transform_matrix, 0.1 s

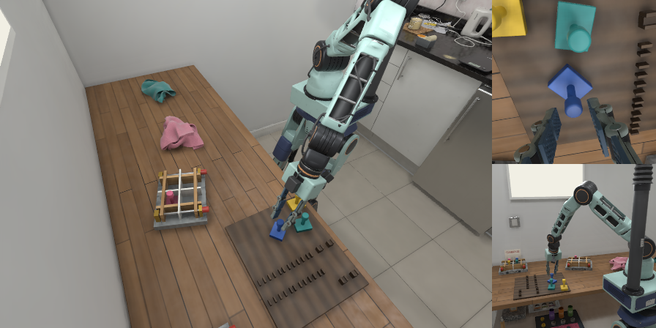R 507 302 92, 35 -1 -93, 4 100 0, 38. Camera 855 566 765, -42 -55 -72, -80 60 2
matrix: -0.934 0.038 0.354 0.507 0.036 0.999 -0.012 0.302 -0.355 0.001 -0.935 0.092; gripper: 0.038

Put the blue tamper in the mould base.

matrix: -0.934 0.037 0.354 0.507 0.035 0.999 -0.011 0.302 -0.355 0.002 -0.935 0.081
